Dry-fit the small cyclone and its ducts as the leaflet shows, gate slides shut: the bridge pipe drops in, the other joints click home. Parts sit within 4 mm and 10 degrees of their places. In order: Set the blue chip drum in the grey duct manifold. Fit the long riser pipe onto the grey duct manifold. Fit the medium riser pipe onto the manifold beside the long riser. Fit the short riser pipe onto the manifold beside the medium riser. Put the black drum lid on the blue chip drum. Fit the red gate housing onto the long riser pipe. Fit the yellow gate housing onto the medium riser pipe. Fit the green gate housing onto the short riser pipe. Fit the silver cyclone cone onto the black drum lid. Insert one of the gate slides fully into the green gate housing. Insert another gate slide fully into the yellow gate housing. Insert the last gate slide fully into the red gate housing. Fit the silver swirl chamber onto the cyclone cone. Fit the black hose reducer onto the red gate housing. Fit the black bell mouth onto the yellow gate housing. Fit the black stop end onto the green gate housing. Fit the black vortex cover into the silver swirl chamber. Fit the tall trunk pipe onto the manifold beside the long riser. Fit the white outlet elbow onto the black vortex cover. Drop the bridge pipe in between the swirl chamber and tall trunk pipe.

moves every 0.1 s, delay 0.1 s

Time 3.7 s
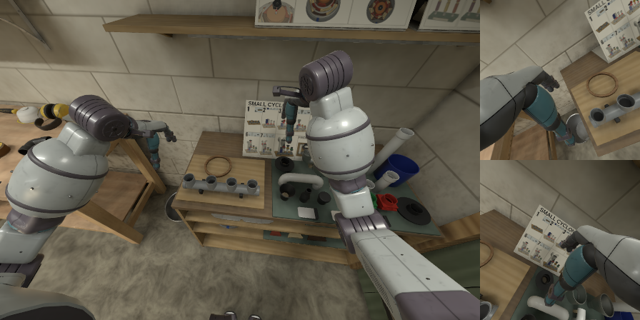C549 R544592372500600501511499599119t521486652i530630654m506630655e590624287 L428610357501600501489501401119t521514652i530370654m506370654e360615257

hold
hold
hold
hold
hold
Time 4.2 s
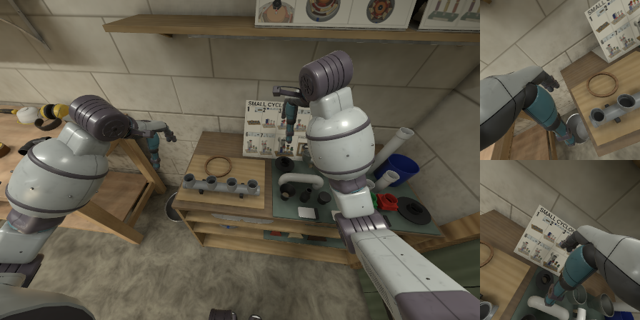C549 R544592372500600501511499599119t521486652i530630654m506630655e589624287 L428609357501600501489501401119t521514652i530370654m506370654e359615257

R500502500 L500502500
Re501497493 Le501496495
R500502500e502493488 L500502500e502492491
R500500500e502488483 L500500500500500500500e503488488
R500504499e502488480 L500504498e504488485
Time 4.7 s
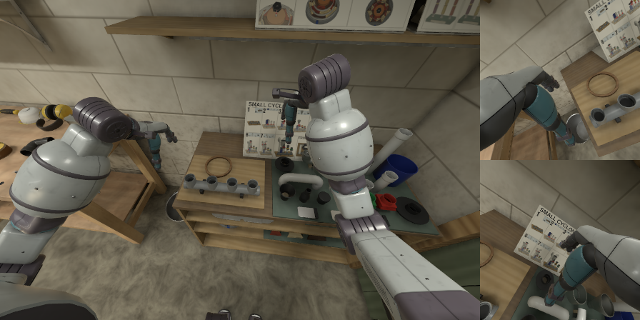C549 R544595374500600501511499599119t521486652i530630654m506630655e590625287 L428612359501600501489501401119t521514652i530370654m506370654e360616257

Re502485479 Le504485485
Re502484479 Le504485485
Re502484481 L500501500e504486487
R500501500e501486484 L501500499e504489490
R500499499e500489488 L500499500e503492492
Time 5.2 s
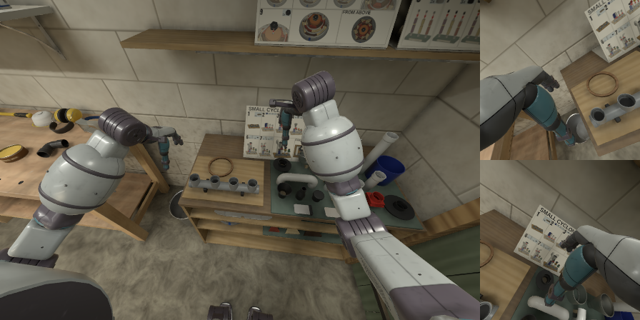C549 R545607383500600500511500599119t521486652i530630654m506630655e592629286 L429624368501600500489500401119t521514652i530370654m506370654e363621259

R500498500e500493493 L500499500e502495495
R500500500
L500500500
hold
hold
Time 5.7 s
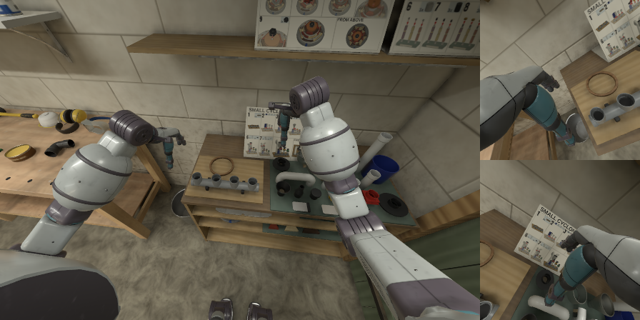C549 R545611387500600500511500599119t521486652i530630654m506630655e593630287 L430628372501600500489500401119t521514652i530370654m506370654e365623262

hold
Ri500501500
Rt500494498i500507497m500503498
Rt497484492i500519490m500513492
Rt500476484i500524484m500520486
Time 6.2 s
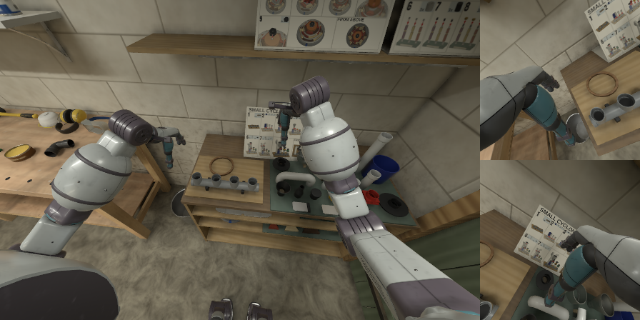C549 R546611387500600500511500599119t521483651i530631653m506632653e593629287 L430628372501600500489500401119t521514652i530370654m506370654e364622262

Rt501476482i500521483m500520485
Ri500515485m500517485
Rt505492493i500509490m500511490
Rt502497497
Rt500499497
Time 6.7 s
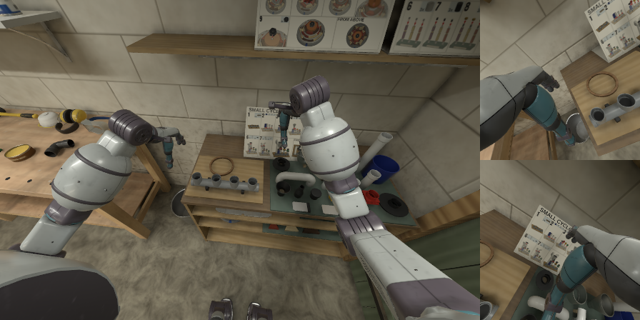C549 R545611387500600500511500599119t524455633i530659632m506659632e593629287 L430628372501600500489500401119t521514652i530370654m506370654e364622262

R502497499t497503500i500496504m500498503 L498498498501501500500
R506489498t498507504i500492508m500494507 L491494493503503499500
R514483498t499509509i500489510m500491509 L483489486505506498500
R529487498t500511509i500489509m500489509 L473483478508510497500e487500456
R544496498500499500500t500511509i500489509m500489509 L466479472510513496500e492506443
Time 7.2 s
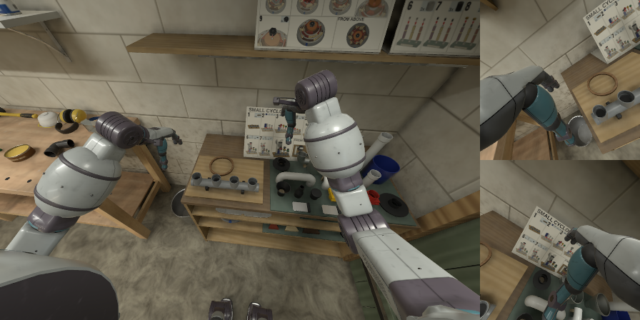C549 R550606387500600501510499599119t522463637i530650640m506653640e594628288 L425625368502600505483506402119t521514652i530370654m506370654e360620256

R554505499t500510506i500489508m500489508 L462478469511515495500e492503437
R556507501500498500500t500507504i500493504m500489507 L461476469512515495500e492497439
R555511502t500504502i500493503m500494503 L461478470511515495500e496498443
R554511503t500503502i500496502m500495503 L460479471511514495500e502500451
R555509503500499500500t500504503 L460479472510514496500e506503460
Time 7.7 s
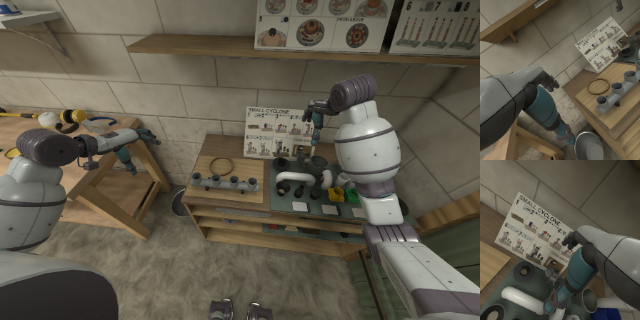C549 R577609387500600500508500600119t522476646i530637649m506638650e608627280 L406613354514596524459528413119t521514652i530370654m506370654e357621225

R555512502t500503502m500499501 L464482473509513496500
R556511502501499499500t500508501i500491503m500495501 L473484479507510497500
R555511502501499499500t500502501i500500501m501500500 L482490486505507498500
R555511502500499500500t500509503i500496502m500497501 L491496494
R555510502500499500500t500517505i500492502m500495501
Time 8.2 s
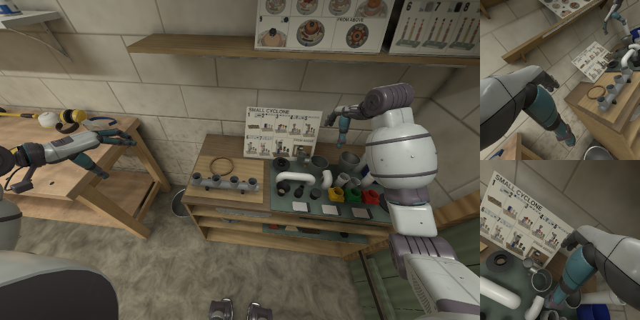C549 R606615388500600500506500600119t522482649i530633652m506634652e621624270 L392605343524590535447543427119t521514652i530370654m506370654e361624211

R555510502t500498500i500502499m500502500
R555511502500499499500t500491497m500504499
R555511502500498499500i500508497
R554511502
R554510502501499500500
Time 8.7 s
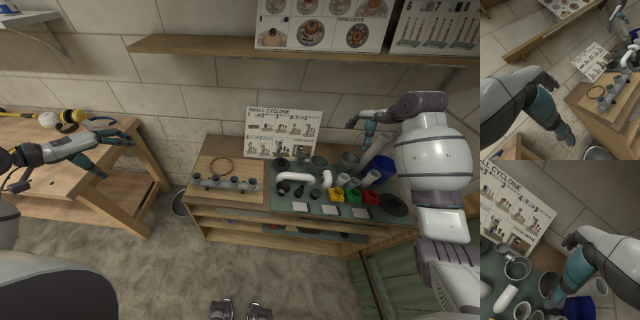C549 R635621390500600500503500600119t522481649i530635651m506636651e630619264 L391604343525591534447542427119t521514652i530370654m506370654e361624211

R555510502501499500500
R555510502
R554511502500499500500
R554511501
R552514499501499499500e507489504
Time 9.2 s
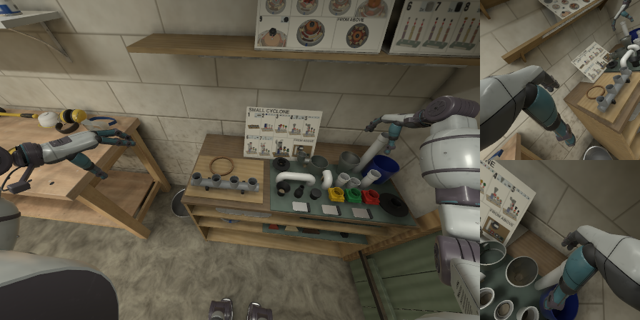C549 R663626391499600499501501600119t522481648i530635650m506636651e637612263 L391605343525591534447542427119t521514652i530370654m506370654e361624211

R546522493501498499500
R538532486500498499500
R529539481
R520540482
R513533486
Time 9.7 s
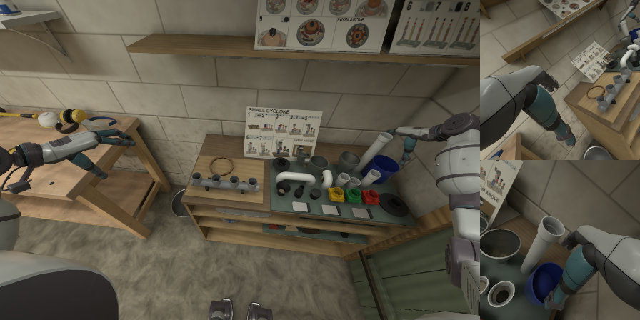C549 R684641385499600500498500600119t522481648i530635650m506636651e640610261 L391605343525591534447542427119t521514652i530370654m506370654e361624211

R509522491 L499500500
R504510495
R501504498
hold
hold
R499506500500499500500
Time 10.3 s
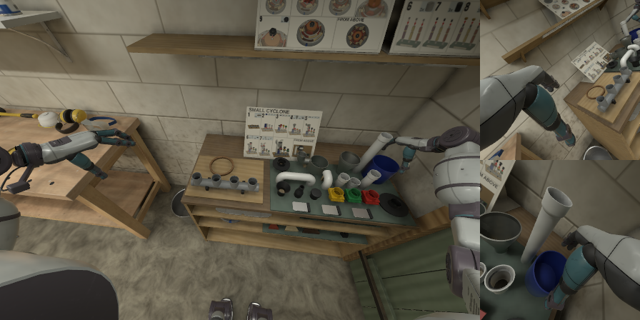C549 R687649382500600500498500600119t522481648i530635650m506636651e640612257 L391605343525591534447542427119t521514652i530370654m506370654e361624211

R499512499
R499516499500500500500
R500516499t500501501i500499501m500498501
R500516499t500504503i500496503m500495503
R500514499t500508504i500492504m500492503
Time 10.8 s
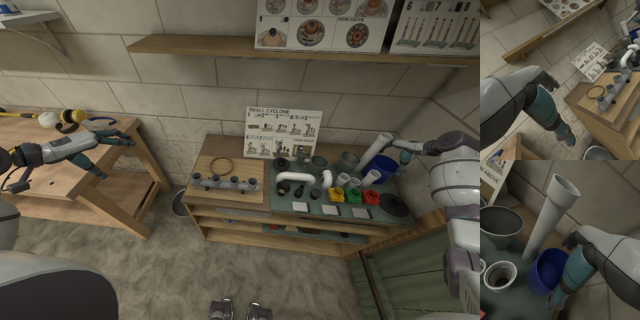C549 R687655381500600500498500600119t522480649i530635650m506636652e639614257 L391605343525591534447542427119t521514652i530370654m506370654e361624211

R500508500t500510504i500490504m500490502
Rt500511502i500491502m500490500
Rt500499500i500501500m500496500
Rt500504501i500497501
Rt500520504i500488503m500494501
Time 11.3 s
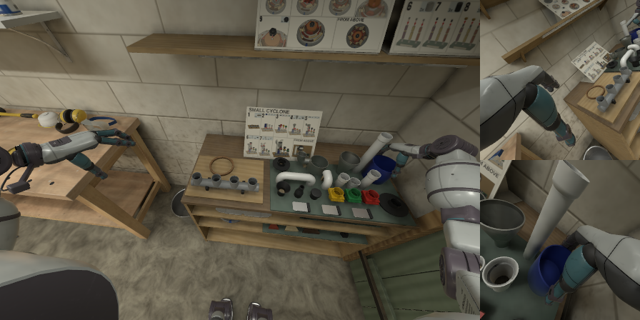C549 R687659381500600500498500600119t522487652i530628654m506625654e638615256 L391605343525591534447542427119t521514652i530370654m506370654e361624211

Rt501536505i499477505m500489501
Rt501541506i499475505m500487501
Rt501543505i499474504m500483500
R500500500t501542504i499471504
R500492500
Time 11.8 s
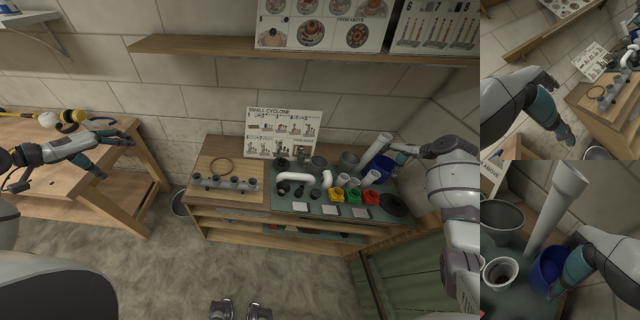C549 R687658381500600500498500600116t522489653i530628654m506625654e638615257 L391605343525591534447542427119t521514652i530370654m506370654e361624211

R500481500i499473504
R502467497
R503459493
R504452488
R504447485
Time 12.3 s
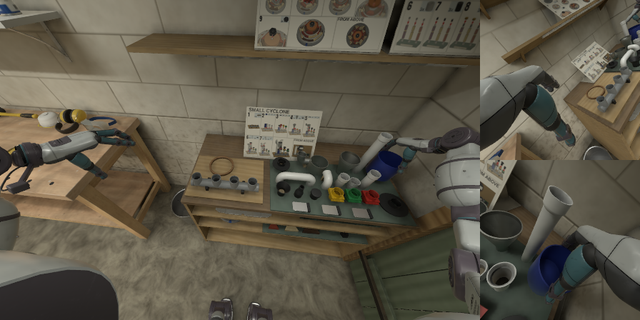C549 R687647380500600500498500600115t522489653i530626654m505624654e641612255 L391604343525591534447542427119t521514652i530370654m506370654e361623210

R498448480500499500500
R490452474500498500500
R480461468500497501500
R472468465500497501500e505506470
R462477468499497501500
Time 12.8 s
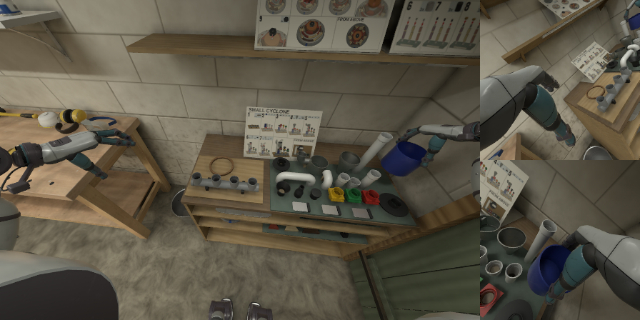C549 R684622368501600501496499600115t521489653i530626654m505624654e648608244 L391605343525591534447542427119t521514652i530370654m506370654e361624210

R454484476499496501500
R448493490499496501500
R445501502499496501500
R443506509499497501500
R444506511499497501500e486515510
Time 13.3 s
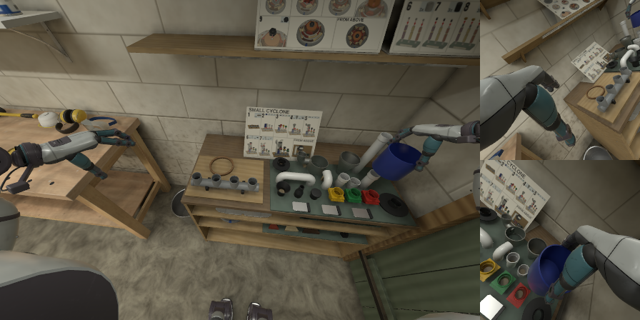C549 R660616359501600501489499599115t522489653i530626654m505624654e646614235 L391604343525591534447542427119t521514652i530370654m506370654e361623211

R444506511500497501500e484515513
R444506511500497501500e484514513
R444506511500497501500e485513514
R445507511500497501500e484513515
R445507511500496501500e483512516
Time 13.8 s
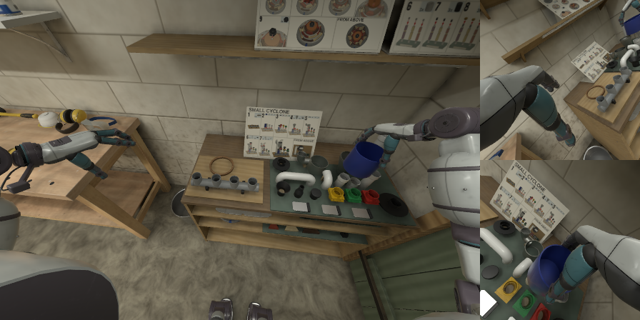C549 R631619364501600500485500599115t522489653i530626654m505624654e638621241 L391604343524591534447542427119t521514652i530370654m506370654e360623211

R445505511e482512517
R445506511500497500500e481512519
R444507511500497500500
R444506511500496501500
R445506511500497501500
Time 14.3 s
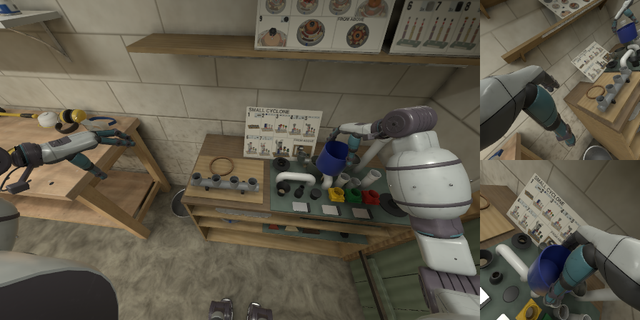C549 R602622370501600500479500598115t522489653i530626654m505624654e629627250 L391604343524591534447542427119t521514652i530370654m506370654e360623210

R445507511500497501500
R444505511501497501500
R444506511501497500500e471510521
R445506511500497500500e470510522
R445506511500497500500e470508522
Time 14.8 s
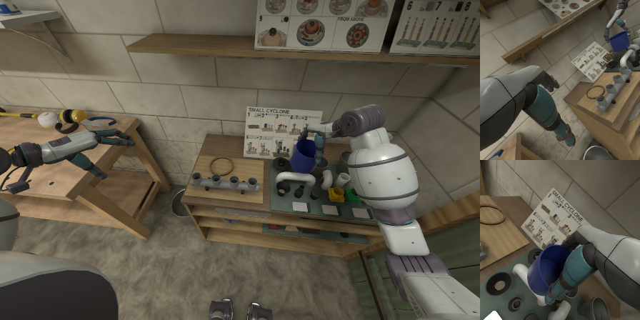C549 R573626375500600500474500597115t522489653i530626654m505624654e616632261 L391604343524591534447542427119t521514652i530370654m506370654e360623210

R445507511500497500500
R444506511501497500500t500541504m501483500
R444506511500497501500
R445506510500497501500
R445506511500497500500
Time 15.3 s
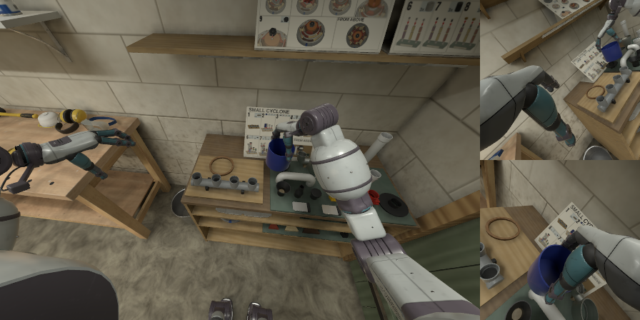C549 R544629381500600500469500595115t521489653i530626654m506624654e600636273 L391605343524591534447542427119t521514652i530370654m506370654e360623211

R445506511501497500500
R444506511501497500500
R444506510501497501500
R444506510501497501500e479492522
R445507511501497500500e491483526
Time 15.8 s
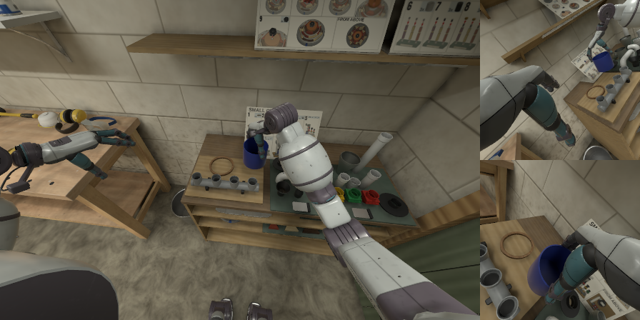C549 R515633387500600500464500593115t521489653i530626654m506624654e583636283 L391605343524591534447542427119t521514652i530370654m506370654e360623211

R447509512501497500500e499476530
R448516511500498501500e493480525
R451523510e481491516
R454528509500499502500
R459529509
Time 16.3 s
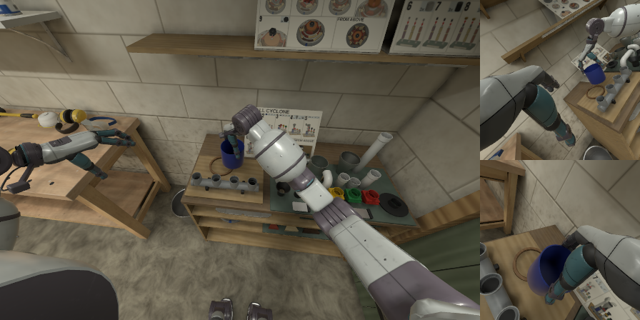C549 R487640393501600499460501592115t521489653i530626654m506624654e576628296 L391605343524591534447542427119t521514652i530370654m506370654e360623210

R468526507
R479518505
R490509502
hold
R500499500501500500500
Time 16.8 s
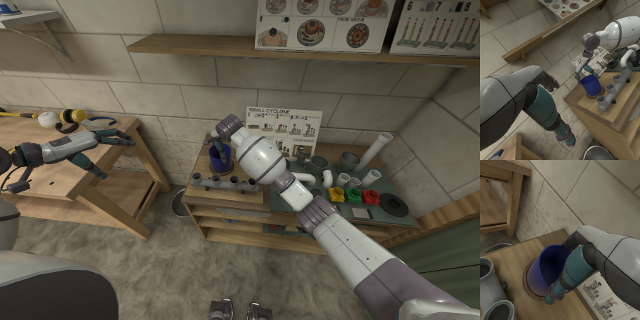C549 R472651396500600499460501592115t521489653i530626654m506624654e565629297 L391605343524591534447542427119t521514652i530370654m506370654e361623210

hold
R500501501
R500504501500500499500
R500507501
R500508501500500499500
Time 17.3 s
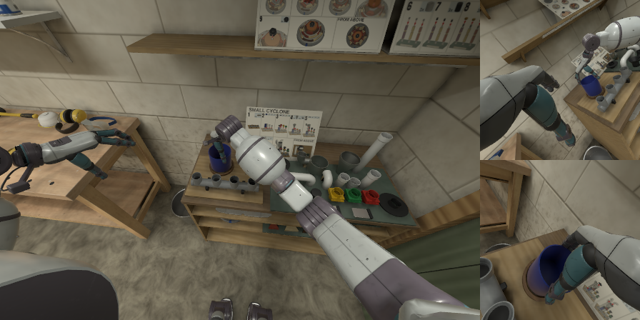C549 R472652396501600500460500592115t521489653i530626654m506624654e565629297 L391605343525591534447542427119t521514652i530370654m506370654e361624211

R501508500
R500508500
R500508500
hold
hold
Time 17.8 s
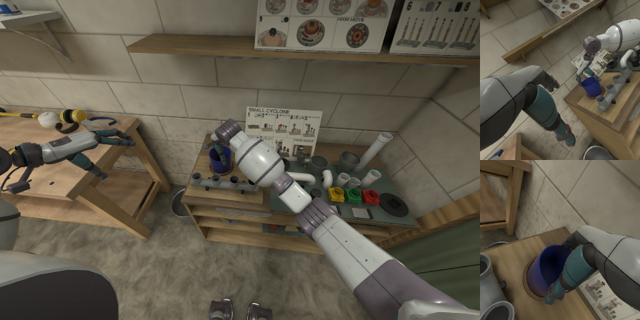C549 R472656397501600500460500592115t521489653i530626654m506624654e564630296 L391605343525591534447542427119t521514652i530370654m506370654e361624211

hold
R500503500t500520504i499487503m501491501
Rt501500500i500499500m500500501
Rt500499500i500501500m500501500
hold
Rt500501500m500501499
Rt500501500i500499500m500501500
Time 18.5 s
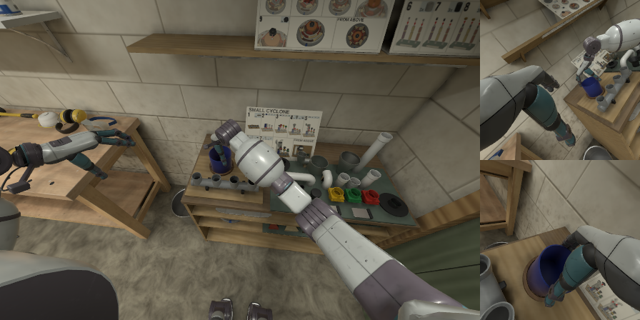C549 R472656397501600500460500592119t521485651i530629654m506625654e564630296 L391605343525591534447542427119t521514652i530370654m506370654e361624211

Rt501498499i500503499m500505500
Rt501495497i500506497m500509498
Rt501495497i500506497m500507498
Rt500498498
Rt500502501i500501500
